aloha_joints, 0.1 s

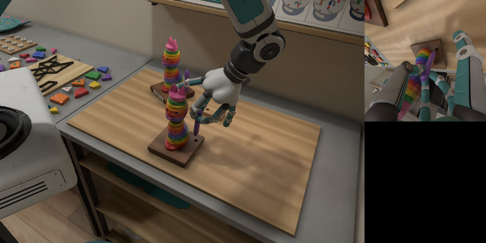R joints 9 37 103 20 64 115, 507 8 140, -32 35 -88, -73 -69 -1, 13, tips 0 -13 146, 89 -29 145, 9 13 146, -9 12 146, -91 -30 145. Torso joints 775. Base. Camera 157 -409 570, 44 62 -65, 83 -56 3
[0.154, 0.654, 1.798, 0.341, 1.116, 2.009, 0.08, 0.000, -0.013, 0.146, 0.089, -0.029, 0.145, 0.009, 0.013, 0.146, -0.009, 0.012, 0.146, -0.091, -0.030, 0.145, 0.775, 0.000, 0.000, 0.000]

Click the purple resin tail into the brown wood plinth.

[0.153, 0.654, 1.798, 0.340, 1.117, 2.011, 0.08, 0.000, 0.015, 0.124, 0.090, -0.029, 0.145, -0.008, -0.012, 0.125, 0.007, -0.011, 0.126, -0.089, -0.029, 0.145, 0.775, 0.000, 0.000, 0.000]
